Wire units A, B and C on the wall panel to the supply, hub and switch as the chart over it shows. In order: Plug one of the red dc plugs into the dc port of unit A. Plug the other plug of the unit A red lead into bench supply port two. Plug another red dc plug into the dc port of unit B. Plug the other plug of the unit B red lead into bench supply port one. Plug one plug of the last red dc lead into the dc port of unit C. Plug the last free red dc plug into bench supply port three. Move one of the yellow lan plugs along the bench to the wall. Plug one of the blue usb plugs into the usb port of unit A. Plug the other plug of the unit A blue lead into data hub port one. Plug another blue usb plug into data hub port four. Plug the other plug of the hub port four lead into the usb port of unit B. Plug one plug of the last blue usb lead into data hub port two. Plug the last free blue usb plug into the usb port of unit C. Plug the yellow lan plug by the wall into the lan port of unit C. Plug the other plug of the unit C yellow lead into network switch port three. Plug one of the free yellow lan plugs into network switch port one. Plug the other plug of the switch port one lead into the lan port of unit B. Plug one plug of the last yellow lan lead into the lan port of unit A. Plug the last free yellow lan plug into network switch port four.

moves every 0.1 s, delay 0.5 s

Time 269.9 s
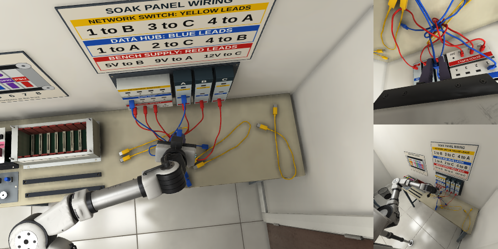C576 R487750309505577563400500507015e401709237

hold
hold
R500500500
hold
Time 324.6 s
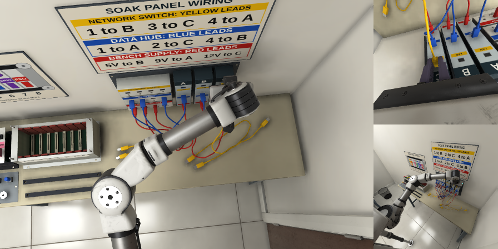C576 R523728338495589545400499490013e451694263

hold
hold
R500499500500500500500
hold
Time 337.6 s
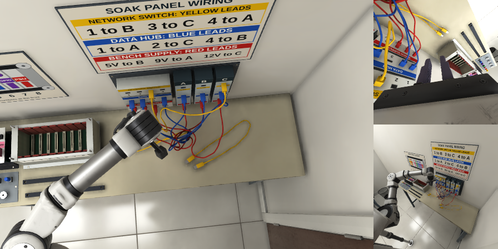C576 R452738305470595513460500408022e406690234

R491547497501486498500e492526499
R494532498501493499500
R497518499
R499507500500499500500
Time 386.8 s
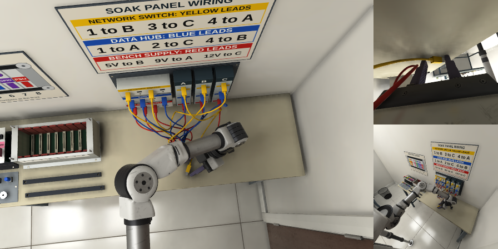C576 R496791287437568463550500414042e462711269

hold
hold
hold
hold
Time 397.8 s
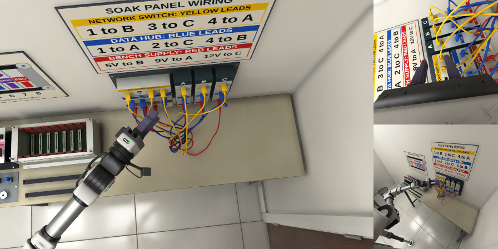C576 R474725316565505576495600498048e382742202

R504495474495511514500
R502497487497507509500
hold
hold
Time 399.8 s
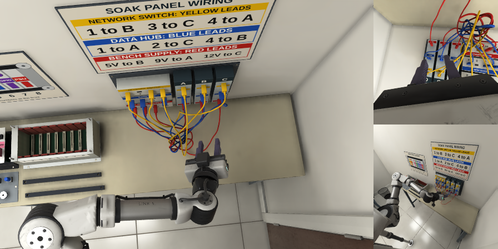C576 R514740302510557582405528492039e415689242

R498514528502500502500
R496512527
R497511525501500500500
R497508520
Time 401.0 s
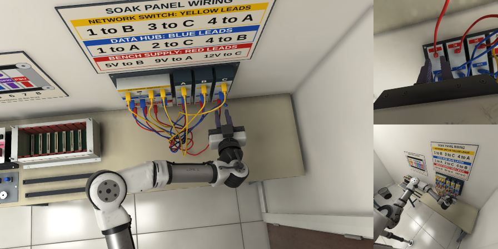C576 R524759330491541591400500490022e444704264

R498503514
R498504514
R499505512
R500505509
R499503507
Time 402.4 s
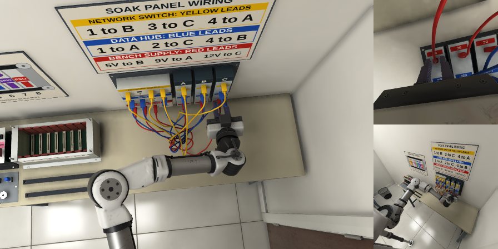C576 R523762339492541591400500491022e445707265

R500500502501500500500
R500500505502500500500
R500501507503500500500
R499501509
R499501509
hold
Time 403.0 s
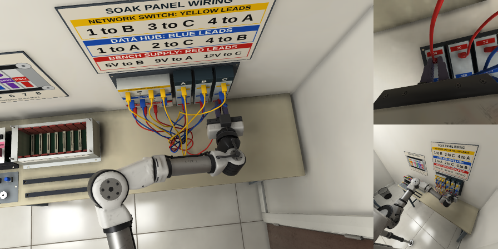C576 R523762339492541591400500491011e445707265

hold
R499501511502500500500
R499501513503500500500
hold
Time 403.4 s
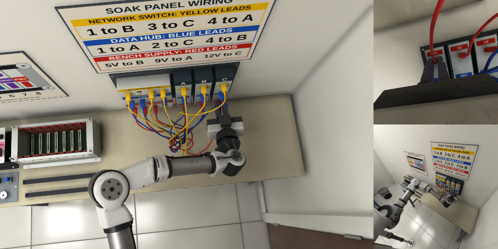C576 R523762339492539592400500491011e445707265

hold
R500500507500500500500
R500500501499500500500
R500500499499500499500
R501500498
R501500498499500500500
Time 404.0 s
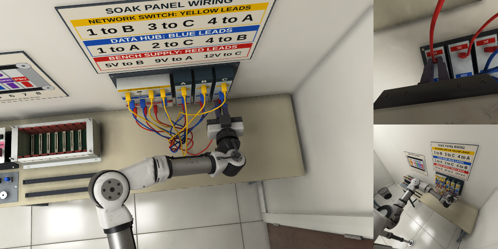C576 R523762339491539592400499491011e445707265

hold
hold
R501500498500500500510
R501500498500500500509
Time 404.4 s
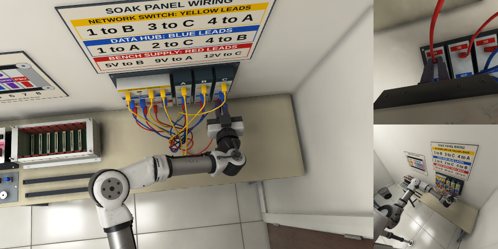C576 R523762339491540591400500491011e445707265

hold
hold
hold
hold
hold
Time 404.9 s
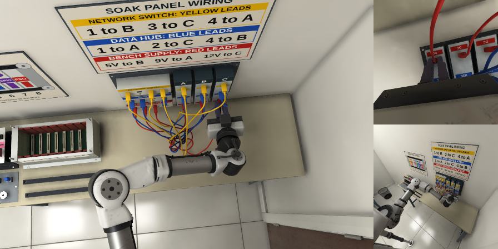C576 R523762339491541591400500491011e445707265

hold
R500499497
R500497492
R501494484
R502492478
R504490471
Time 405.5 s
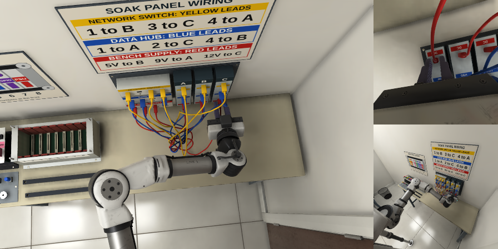C576 R523762338491541591400500491020e445707265

R504489466499500500540e496492497
R505487461498500500540e498492497
R507485458496500499540
R509482456494500499540
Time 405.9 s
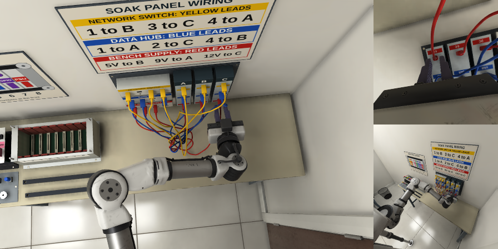C576 R523761334491541591400500491020e445705265

R510479457492500499540
R510478460491500499532
R509479464491500499500
R507484472493500499500
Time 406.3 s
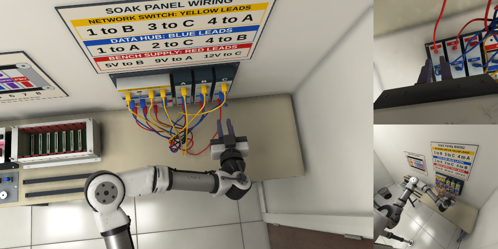C576 R525756319492542590400500491027e444702264

R505490482495499500500
R502496492497499500500
R501499498
R500500500
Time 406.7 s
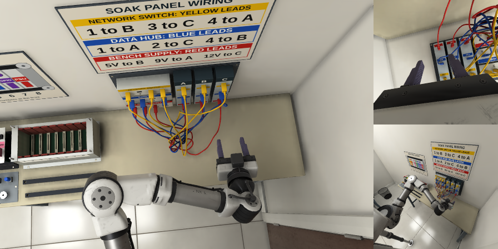C576 R529747302493552585400500491064e445696262

hold
hold
hold
hold
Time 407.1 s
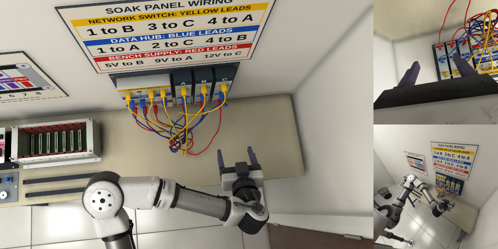C576 R530744295492558581400500491080e446693261

hold
hold
hold
hold
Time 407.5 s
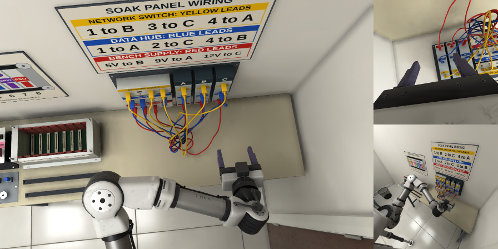C576 R530743295492558581400500491080e446693261

hold
hold
hold
hold
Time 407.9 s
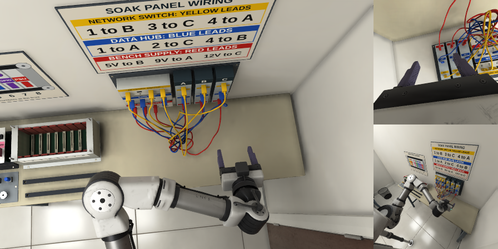C576 R530743295492558581400500491080e446693261

done
